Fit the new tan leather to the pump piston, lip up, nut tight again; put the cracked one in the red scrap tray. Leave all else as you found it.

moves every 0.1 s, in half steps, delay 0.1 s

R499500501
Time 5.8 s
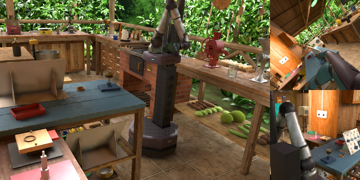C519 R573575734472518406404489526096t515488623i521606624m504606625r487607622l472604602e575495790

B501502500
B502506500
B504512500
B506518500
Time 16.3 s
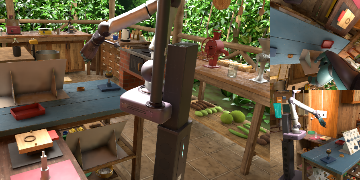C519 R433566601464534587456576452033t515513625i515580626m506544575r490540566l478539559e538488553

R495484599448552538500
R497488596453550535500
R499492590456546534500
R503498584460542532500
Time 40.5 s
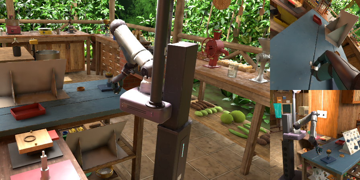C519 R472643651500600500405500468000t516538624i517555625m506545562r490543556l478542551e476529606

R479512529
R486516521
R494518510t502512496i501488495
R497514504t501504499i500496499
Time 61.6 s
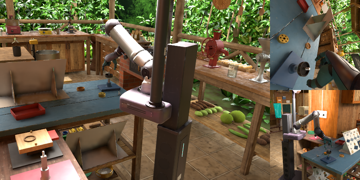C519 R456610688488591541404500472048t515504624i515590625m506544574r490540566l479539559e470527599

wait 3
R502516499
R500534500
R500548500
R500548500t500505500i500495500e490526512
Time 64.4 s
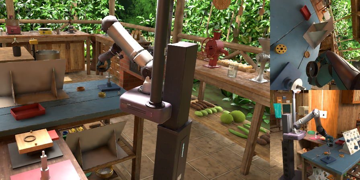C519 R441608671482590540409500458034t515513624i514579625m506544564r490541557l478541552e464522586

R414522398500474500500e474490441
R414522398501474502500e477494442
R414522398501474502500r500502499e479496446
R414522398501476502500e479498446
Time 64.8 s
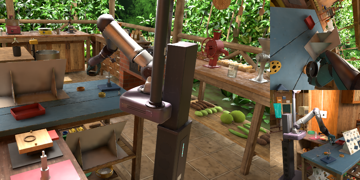C519 R426612653476590537416500445034t515513624i514579625m506545563r490542556l478542551e460520575

R416520397500476500500e480500447
R416522397498476501500e481504449
R417522399501474502500e482508451
R415522400501474502500t500518497e481510454
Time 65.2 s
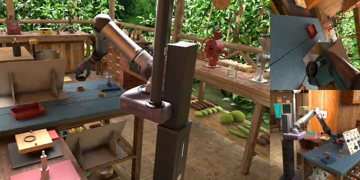C519 R410616635470590533425500434034t515513624i514579625m506545563r490543556l478542551e457520566

R414520398501474502500e482512455
R414520398501476502500e480514456
R414522398499476503500e479518459
R415522400501476502500e478522462
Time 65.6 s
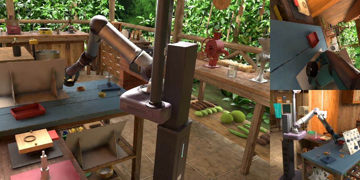C519 R395620617465589529436500423034t514512624i514579625m506545563r490543556l478542551e454522558

R415522400501474502500e479526464
R415520400501474502500e479530464
R415520400501476502500e478532466
R415520400501476502500e477536469
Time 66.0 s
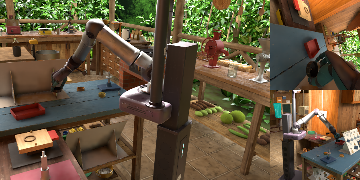C519 R381624601461589524447500415034t514512624i514579625m506545563r490543556l478542551e451526553

R415522400501476502500e476540472
R419520404501476502500e476544474
R421518408499476503500e475548477
R430516417499480503500
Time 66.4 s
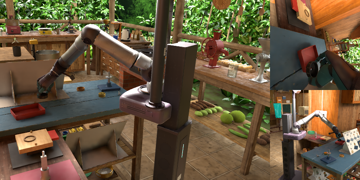C519 R364628581457589518462500407034t514512624i514579625m506545563r490543556l478542551e446534547

R439516425499482503500
R451512440501486502500
R461508455501490502500
R476502472
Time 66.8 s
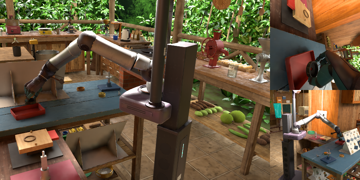C519 R353631568455588513472500404034t514512624i514579625m506545563r490543556l478542551e443541545

hold
R500498496
hold
hold
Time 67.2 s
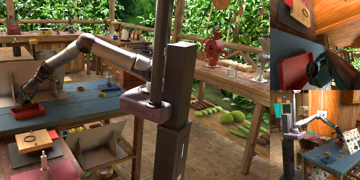C519 R351632566454588513473500404034t514512624i514579625m506545563r490543556l478542551e443542544

hold
hold
R502498504
hold
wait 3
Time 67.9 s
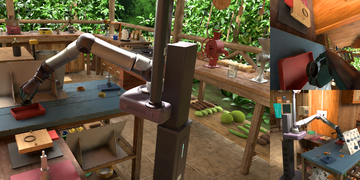C519 R351632566454588513473500404034t514512624i514579625m506545563r490543556l478542551e443542545

R504518500
R504540500
R503556501e485540506
R504556503e486542503
R504546503e488534504
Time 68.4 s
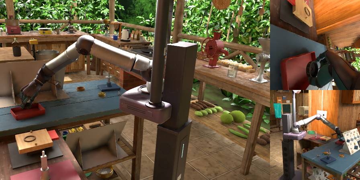C519 R351639566454588513473500404034t514512624i514579625m506545563r490543556l478542551e441547545

R503536501t501514499i502486499
R503520501500500500500t500505500i501495500
Rt500499500i500501500
Rt500497500i499503500
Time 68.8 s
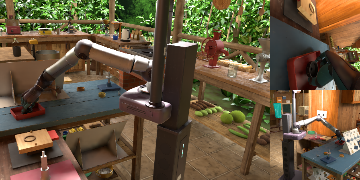C519 R351645566454588513473500404036t514512624i515579626m506545563r490543556l478542551e440550546

Rt500495500i499505500
Rt501493500i500508500m500499505r500498504l500498504
Rt501496500i501506500m500498507r500499503l500499503
Ri501503500m500499509r500498507l501498506
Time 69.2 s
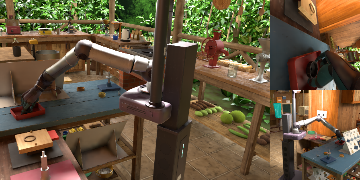C519 R351645566455588513473500404045t514506624i514587626m506544565r490542558l478541553e440550546

Rm500500506r500499504l500500503
Rt500501500m500501504r500500504l500500503
Rr500500502l500500502
Rr500500502
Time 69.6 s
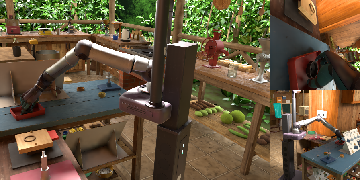C519 R351645566455588513473500404045t515506624i515588626m506544574r490541564l478540558e440550546

Rm500500501
Rr500500501l501500501
R503494501r500499501
R503476501
R504456500t500498500i500502500r500499501l500499501
R513440503500502500500
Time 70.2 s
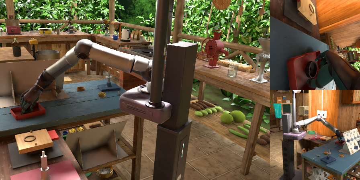C519 R351642566454588513474500404046t515506624i515588626m506544574r490540566l479540559e441548546

R527440509500504500500
R558450522500510500500e526438485
R586464532499514498500e530432485
R610478540499516498500e534432487
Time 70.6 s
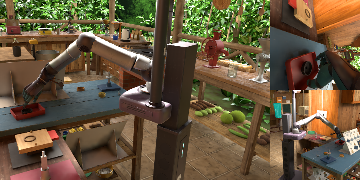C519 R359633569455588515469500405048t515504624i515590626m506544574r490540566l478539560e445537543

R621488544499516498500e534436496
R625496546499518498500e534442501
R625498546499518498500e532448506
R625500546499518498500e531456511
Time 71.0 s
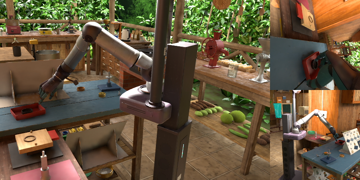C519 R380632578457588519459500409048t515504624i515590626m506544574r490540566l478539560e451526543

R624498549499518498500e528460515
R619498556498518496500e523468522
R614498565498518496500e518476531
R604500577498516496500e498500523
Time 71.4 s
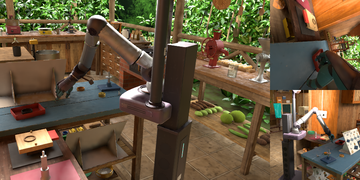C519 R401632587461589523449499414048t515504624i515590626m506544574r490540566l478539560e456520547

R595500589499518498500e477532512
R579500601499518498500e468542521
R564498611499518498500e474540545
R542498622499518498500e483532567
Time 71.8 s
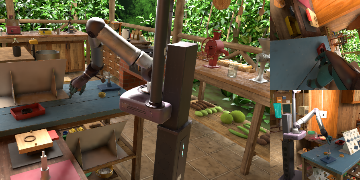C519 R415632604464590526440499420048t515504624i515590626m506544574r490540566l478539560e452525551

R525498629499518498500e487532576
R507498629499518498500e489536580
R492498630500518500500e491540579
R481498629500518500500e494544577
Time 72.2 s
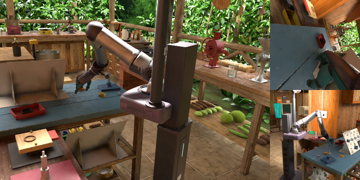C519 R417632627468590529432499427048t515504624i515590626m506544574r490540566l478539560e450531565

R473498626500518500500e498546575
R470498626500518500500e500548574
R467498625500518500500e503552575
R467500620500518500500
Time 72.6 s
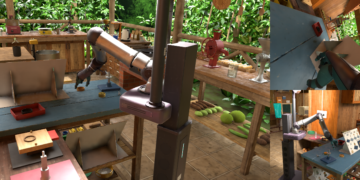C519 R411632649472591531425500434048t515504624i515590626m506544574r490540566l478539560e449539579

R469502615500516500500
R473506601500514500500
R477510586502512499500
R482518565503510501500
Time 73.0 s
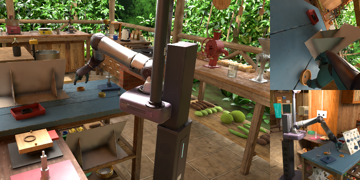C519 R406633668476591533419500441048t515504624i515590626m506544574r490540566l478539560e452548591

R485524546501508502500
R492520524
hold
R501500502
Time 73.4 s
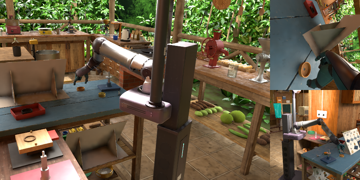C519 R404637674477591534417500444048t515504624i515590626m506544574r490540566l478539560e453553596

hold
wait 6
R501498497
Re495508496
hold
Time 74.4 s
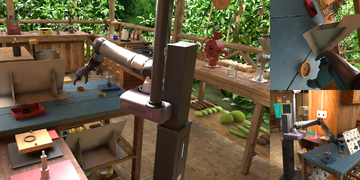C519 R404636674477591534417500444048t515504624i515590626m506544574r490540566l478539560e453553596

hold
hold
hold
R504514500
R504528500502500499500
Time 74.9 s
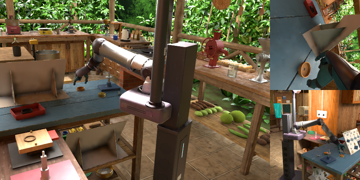C519 R404637674477591534417500444048t515504624i515590626m506544574r490540566l478539560e452554595

R504540500
R502538499t500506500i500496500
R502534499
R504528500i500496500
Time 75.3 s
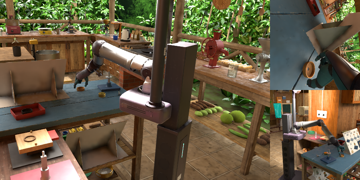C519 R404644674477591535417501444042t515508624i515587626m506544574r490540566l478539560e452557597

R504516500t500505500i500496500
Rt500504500i500496500
Rt500504500i500496500
Rt500503500i500496500
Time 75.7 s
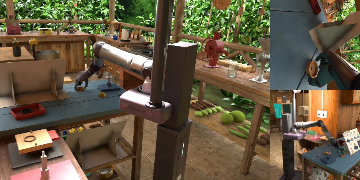C519 R405646674477591535417500444035t515513624i515582626m506544574r490540566l478539560e452558597

Rt500499500i500499500
R502496499t501506500i501494500m500500499r500500499l500500499
R502476499t501513499i501487499m500500497r500500497l501500497
R504450498500502500500t501518498i501483498
R512420501500508500500m500500497r500500497l501501497e498454479
R525402505500512500500t501518497i502482497m500500497r500500497l501501497e501444475
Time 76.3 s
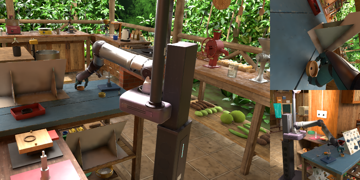C519 R405641674477591535417500445033t515514624i515581626m506544572r490540563l479539557e453554595

R547392512500514500500i502482497m500500497e507436478
R569394516500516500500m500500497r500500497l500500498e516430483
R590404522500516500500m500500497r500500497l500500498e522434491
R605418525500518500500e527442500
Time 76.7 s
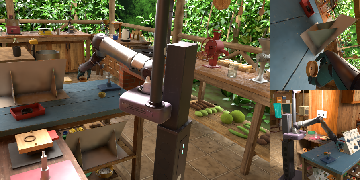C519 R413623677480591537412500452033t515514624i516580625m506544568r490540560l479540554e455542592

R613428528500516500500m500500497r500501498l500501498e530450507
R617434530500518500500e533456512
R616440528497516499500e532464515
R611446528499516498500m500501498r500501499l500501499
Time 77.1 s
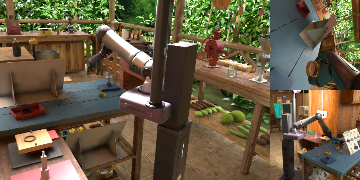C519 R433611682484591539408500462033t515514624i516580625m506544565r490541558l479541552e460533593

R603456526500514500500
R592466522500512500500
R574484518500510500500r499501499
R556500514
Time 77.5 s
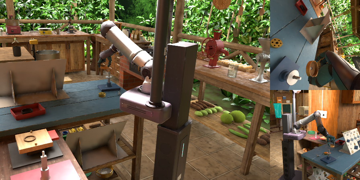C519 R450603687487591540405500470034t515514624i516580625m506545563r490541557l478542551e466529596

R533506508500504500500
hold
hold
hold
